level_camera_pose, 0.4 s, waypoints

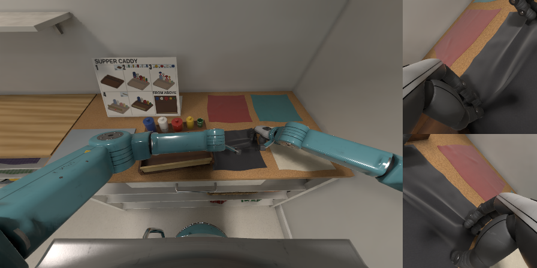R 256 528 357, -1 100 0, -14 0 99, 44, tips 15 17 124, 21 76 125, 4 77 125. L 72 540 353, 1 100 2, -14 2 -99, 0, tips 16 -33 123, 21 -47 124, 4 -44 124. Base. Head 0 52. Camera 1356, 0 79 62, 100 0 0
R564632339499600500486500599044t500500500i500500500m500500500 L518635338501600502486502401000t500500500i500500500m500500500 B500500500 E500500

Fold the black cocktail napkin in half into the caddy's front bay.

R563634342499600500486500599044 Lt504466484i497522487m501509494 E499500
